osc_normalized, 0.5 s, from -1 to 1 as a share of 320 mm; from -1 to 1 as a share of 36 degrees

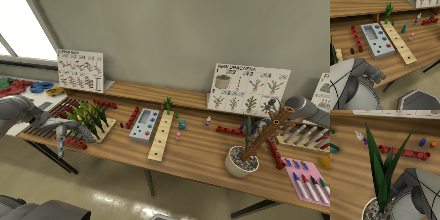R 569 -312 183, -66 52 -54, 63 1 -77, 5, tips 16 36 134, 18 66 135, 7 48 68, -11 47 60. L 319 427 254, -49 -50 -71, -87 19 46, 104, tips 9 10 133, 25 -112 135, 7 -113 135, -11 -113 131. Base. Camera 135 19 714, 71 16 -69, 22 -98 0

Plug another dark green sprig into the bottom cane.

[0.000, -0.005, 0.000, 0.000, 0.000, 0.000, 0.73, 0.000, -0.007, 0.000, 0.000, 0.007, 0.000, 0.000, -0.004, 0.029, 0.000, -0.006, 0.023, 0.000, 0.000, 0.000, 0.000, 0.000, 0.000, -1.00, 0.000, 0.000, 0.000, 0.000, 0.000, 0.000, 0.000, 0.000, 0.000, 0.000, 0.000, 0.000, 0.000, 0.000, 0.000]
